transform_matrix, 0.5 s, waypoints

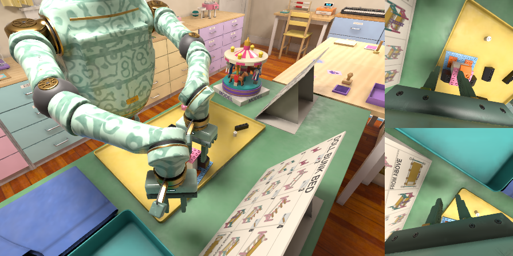R 648 -208 116, -1 1 -100, -71 -71 0, 31. L 574 -49 133, -1 0 -100, -98 -22 1, 42. Base. Camera 883 -383 598, -55 56 -62, 72 69 -1
right matrix: 0.707 -0.707 -0.005 0.648 -0.707 -0.707 0.009 -0.208 -0.010 -0.003 -1.000 0.116; gripper: 0.031
left matrix: 0.220 -0.975 -0.006 0.574 -0.975 -0.220 -0.004 -0.049 0.003 0.007 -1.000 0.133; gripper: 0.042
base: 0.000 0.000 0.000

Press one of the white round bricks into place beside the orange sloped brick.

right matrix: 0.707 -0.707 -0.006 0.648 -0.707 -0.707 0.009 -0.208 -0.011 -0.002 -1.000 0.115
left matrix: 0.240 -0.971 -0.010 0.570 -0.971 -0.240 -0.007 -0.014 0.004 0.011 -1.000 0.131
